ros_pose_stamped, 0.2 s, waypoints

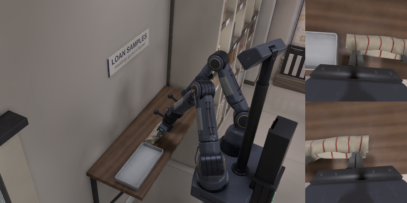R 495 -190 65, 40 3 -92, 8 -100 0, 3. L 483 -27 65, 40 3 -92, 8 -100 0, 3. Base. Camera -262 1201 1373, 44 -67 -60, -83 -56 2
right_pose: {position: {x: 0.4954, y: -0.1903, z: 0.0646}, orientation: {x: -0.978, y: -0.038, z: -0.204, w: 0.009}}
right_gripper: {position: 0.0025}
left_pose: {position: {x: 0.4827, y: -0.0274, z: 0.0650}, orientation: {x: -0.978, y: -0.038, z: -0.205, w: 0.010}}
left_gripper: {position: 0.0027}
base: {forward: 0.0000, left: 0.0000, turn_left: 0.000}

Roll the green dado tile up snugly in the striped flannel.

right_pose: {position: {x: 0.4788, y: -0.1914, z: 0.0572}, orientation: {x: -0.977, y: -0.039, z: -0.208, w: 0.009}}
right_gripper: {position: 0.0335}
left_pose: {position: {x: 0.4657, y: -0.0287, z: 0.0582}, orientation: {x: -0.977, y: -0.041, z: -0.207, w: 0.011}}
left_gripper: {position: 0.0337}
base: {forward: 0.0000, left: 0.0000, turn_left: -0.001}
